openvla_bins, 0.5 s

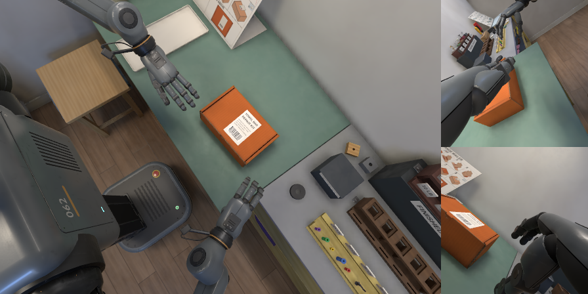R 64 142 675, 33 -28 90, 51 -75 -42, 80, tips 17 -1 124, 28 95 125, 6 95 125, -17 94 121. L -170 -184 713, 1 29 96, -74 -64 20, 28, tips 58 -103 74, 33 -143 97, 6 -153 101, -22 -144 97. Base. Camera 1595, 6 -23 -97

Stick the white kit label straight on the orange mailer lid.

done
